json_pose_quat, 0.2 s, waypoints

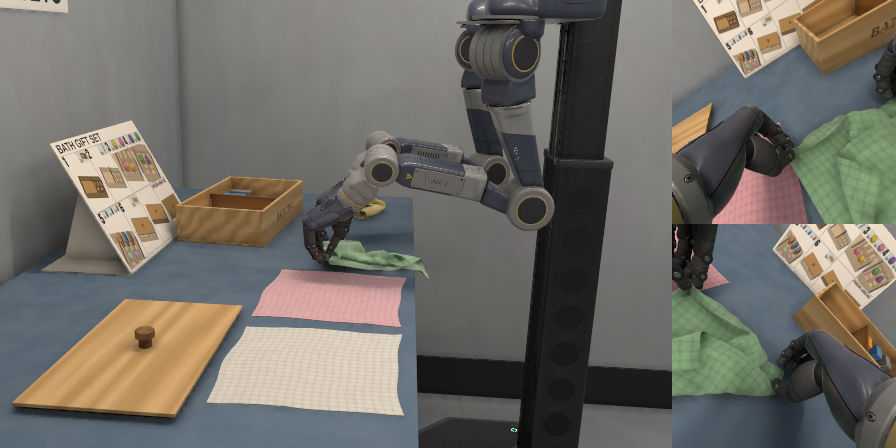R 415 -27 27, 0 5 -100, 98 22 1, 22, tips 15 28 124, 21 65 126, 4 66 125, -13 66 122, -27 68 110. L 419 166 41, 2 -18 -98, -100 -2 -2, 0, tips 17 -35 123, 21 -48 125, 6 -45 124, -13 -47 122, -27 -49 109. Base. Camera 262 1563 475, 9 -96 -26, -100 -10 2
{"right": {"position": [0.415, -0.027, 0.027], "rotation": [0.013, -0.626, -0.780, -0.020], "gripper": 0.022, "thumb": [0.015, 0.028, 0.124], "index": [0.021, 0.065, 0.126], "middle": [0.004, 0.066, 0.125], "ring": [-0.013, 0.066, 0.122], "little": [-0.027, 0.068, 0.110]}, "left": {"position": [0.419, 0.166, 0.041], "rotation": [0.056, 0.710, -0.698, 0.071], "gripper": 0.000, "thumb": [0.017, -0.035, 0.123], "index": [0.021, -0.048, 0.125], "middle": [0.006, -0.045, 0.124], "ring": [-0.013, -0.047, 0.122], "little": [-0.027, -0.049, 0.109]}, "base": [0.000, 0.000, 0.000]}

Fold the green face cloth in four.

{"right": {"position": [0.415, -0.027, 0.019], "thumb": [0.015, 0.029, 0.125], "index": [0.021, 0.064, 0.125], "middle": [0.004, 0.066, 0.126]}, "left": {"position": [0.418, 0.166, 0.040], "rotation": [0.062, 0.707, -0.701, 0.072], "thumb": [0.019, -0.066, 0.108], "index": [0.019, -0.029, 0.115], "middle": [0.005, -0.037, 0.119], "little": [-0.027, -0.050, 0.109]}}
